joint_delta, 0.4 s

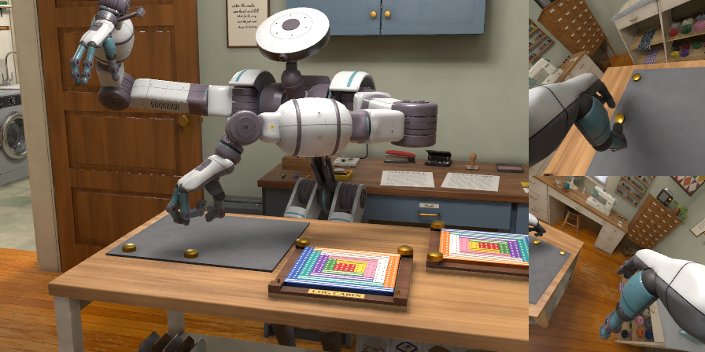R joints 130 70 -51 110 -96 103 -144, 632 -406 1259, 0 0 -100, 100 0 0, 119, tips 21 -14 152, 30 130 154, 6 130 155. L joints 126 40 -90 92 78 -57 23, 862 82 938, 0 0 -100, -84 55 0, 23, tips 24 -28 133, 25 -89 135, 9 -54 92. Torso joints 332. Base. Camera 2043 883 1383, -86 -45 -23, -46 89 -1

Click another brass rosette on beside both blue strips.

Rt500500500 L492391494411477509527499t500501500i500499500m500500500 B500500500
